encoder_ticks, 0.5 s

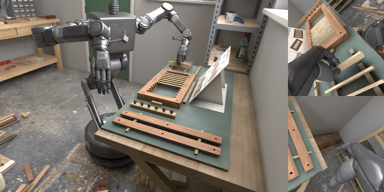R joints 97 54 -81 92 -121 83 -118, 590 -334 987, 0 0 -100, 91 -41 0, 96, tips 15 -12 123, 21 106 124, 4 106 125, -13 107 122, -28 104 102. L joints 51 116 -75 116 135 -48 -82, 244 458 854, -3 6 -100, -51 86 7, 0, tips 15 -40 123, 23 -55 125, 6 -55 125, -10 -40 61, -21 -40 56. Torso joints 240. Base. Camera 1270 -648 1333, -70 53 -47, 58 81 5
3154,2663,1122,3100,672,2987,706,96,15,-12,123,21,106,124,4,106,125,-13,107,122,-28,104,102,2629,3368,1197,3367,3580,1504,1115,0,15,-40,123,23,-55,125,6,-55,125,-10,-40,61,-21,-40,56,240,0,0,2048

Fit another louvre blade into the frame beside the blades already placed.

3154,2663,1122,3101,672,2987,706,96,15,-12,123,21,106,124,4,106,125,-13,107,122,-28,104,102,2493,3249,1513,3475,3325,1461,1546,0,21,-80,98,19,-34,114,5,-36,113,-10,-41,57,-21,-41,52,240,0,0,2048
